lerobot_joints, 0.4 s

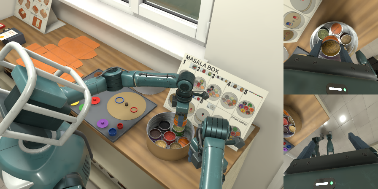R joints 115 49 -92 98 -71 105 -129, 442 -237 290, 0 0 -100, 0 -100 0, 110. L joints 85 13 -73 59 77 -101 7, 581 86 146, 0 0 -100, -61 -79 0, 55. Torso joints 399. Base. Camera 86 -553 1035, 31 65 -69, 90 -43 0
{"right_j1.pos": 115.2, "right_j2.pos": 49.3, "right_j3.pos": -91.7, "right_j4.pos": 98.3, "right_j5.pos": -70.8, "right_j6.pos": 104.6, "right_j7.pos": -128.6, "right_grip.pos": 100, "left_j1.pos": 84.7, "left_j2.pos": 12.6, "left_j3.pos": -72.6, "left_j4.pos": 58.9, "left_j5.pos": 76.9, "left_j6.pos": -101.2, "left_j7.pos": 6.7, "left_grip.pos": 50, "t1.pos": 398.6, "forward.pos": 0.0, "left.pos": 0.0, "turn_left.pos": 0.0}

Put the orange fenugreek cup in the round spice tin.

{"right_j1.pos": 115.2, "right_j2.pos": 49.3, "right_j3.pos": -91.7, "right_j4.pos": 98.3, "right_j5.pos": -70.8, "right_j6.pos": 104.6, "right_j7.pos": -128.6, "right_grip.pos": 100, "left_j1.pos": 85.0, "left_j2.pos": 5.1, "left_j3.pos": -73.7, "left_j4.pos": 50.0, "left_j5.pos": 75.7, "left_j6.pos": -98.6, "left_j7.pos": 5.4, "left_grip.pos": 45, "t1.pos": 398.6, "forward.pos": 0.0, "left.pos": 0.0, "turn_left.pos": 0.0}
